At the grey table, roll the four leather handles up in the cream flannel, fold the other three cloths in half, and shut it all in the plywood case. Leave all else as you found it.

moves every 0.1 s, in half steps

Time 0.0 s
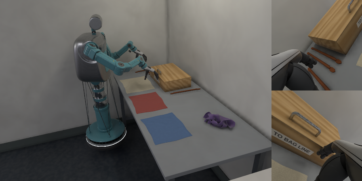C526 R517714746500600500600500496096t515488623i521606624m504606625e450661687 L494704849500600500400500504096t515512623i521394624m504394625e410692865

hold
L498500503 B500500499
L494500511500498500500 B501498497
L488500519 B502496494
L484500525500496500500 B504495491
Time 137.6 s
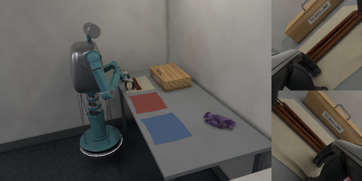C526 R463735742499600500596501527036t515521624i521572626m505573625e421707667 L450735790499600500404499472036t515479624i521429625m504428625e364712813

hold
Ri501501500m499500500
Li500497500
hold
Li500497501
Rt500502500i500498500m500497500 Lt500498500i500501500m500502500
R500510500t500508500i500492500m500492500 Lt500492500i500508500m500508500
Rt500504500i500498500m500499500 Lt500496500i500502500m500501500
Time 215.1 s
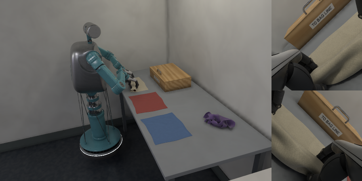C526 R473735744503600500596497527020t516529624i521565625m504564625e445693664 L462735790503600501404503473023t516472623i521435625m504433624e407680851

Rt500499501m500499500 Lt500501501i500499501
Lm500500501
Li500499500
Ri500499500m500499500 L500500500500500503500i500501499m500501500
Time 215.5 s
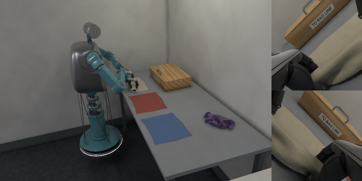C526 R473735744503600500596497527021t515529624i521565625m504563625e445693664 L462735790503600501404503473024t515472624i521434625m504433625e407680851

R502500501498500506500 L502500501498500509500m500502500
R504498501498500513500t500501500e515490506 L502498501498500513500i500501500
R504496501496500519500m500499500 L504496501494500518500
R504496501493500522500 L504494501494500521500
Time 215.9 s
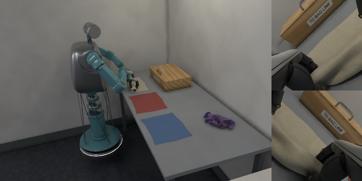C526 R473735744493600497596508527020t515529624i521565625m504563625e447692665 L462735791492600498404492473023t515473624i521435625m504434625e408679851

R503494502493500522500m500499500 L504494501493500522500t500499500
R503494502493500522500 L503496502493500522500
R504496501493500522500i500499500 L504496501493500522500
R504498501495500524500 L504496501493500522500i500501500m500501500e518484496
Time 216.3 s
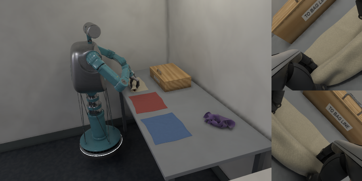C526 R473734744476597493593525526019t515529624i521564625m504562626e450690669 L462734791476597493407475474023t515473625i521435625m504434625e411677850

R504496501495500524500m500499500 L502496501493500522500
R504496501493500522500 L502496501493500522500
R503498502493500522500 L504498501495500524500t500499500
R505498504493500522500t500501500 L504498501495500524500
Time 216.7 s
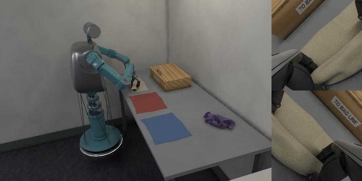C526 R473733744460591488587542525019t515529625i521564625m504562626e453689673 L462733791460591489413458475022t515473625i521436625m504435625e415674849

R504498501493500522500 L504498501493500522500
R504498501494500521500 L502498501493500522500t500499500i500501500m500501500
R504498501494500521500i500499500m500499500 L502498501493500522500
R503498502493500522500t500501500 L502498501493500522500
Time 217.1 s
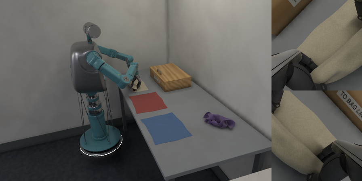C526 R473733745446583484579556523018t516530625i521564625m504561626e455687677 L462732791445582484421443478021t516472625i521436625m504436625e418674846

R504498501493500522500 L503500500494500521500t500499500i500501500
R504498501493500522500 L502500501494500521500m500501500
R503500500493500522500i500499500m500499500 L503498500493500522500
R502500501493500522500t499501500e513486522 L503498502495500524500t500499500i500501500
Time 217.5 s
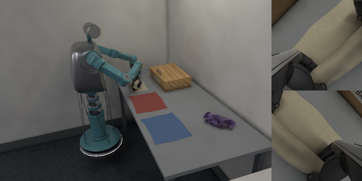C526 R474732745433571480569570519016t516530625i521563625m504561626e457686683 L462732791432571480432430481020t516471625i521437625m504436626e421673843

R502500501493500522500e518478519 L502500501495500524500m500501500
R504500501494500521500i500499500m500499500 L500500500493500522500
R503500500494500521500t500501500i500498500e515480524 L501500498494500521500t499499500i500502500m500501500
R500500500494500521500 L502500501496500519500
